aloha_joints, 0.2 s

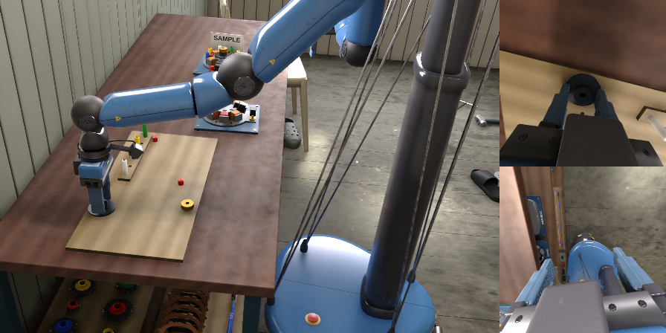R joints 71 -7 121 0 -114 0, 178 -493 108, 0 0 -100, -94 -33 0, 94. L joints 20 37 45 0 -82 -9, 605 404 31, 0 1 -100, 19 -98 -1, 42. Torso joints 718. Base. Camera 111 1288 783, 14 -82 -55, -98 -21 5
[0.342, 0.647, 0.785, -0.006, -1.432, -0.155, 0.45, 1.232, -0.131, 2.113, 0.001, -1.986, 0.006, 1.00, 0.718, 0.000, 0.000, 0.000]

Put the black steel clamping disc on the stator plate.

[0.342, 0.653, 0.758, -0.005, -1.409, -0.155, 0.45, 1.232, -0.131, 2.113, 0.001, -1.986, 0.005, 1.00, 0.718, 0.000, 0.000, 0.000]
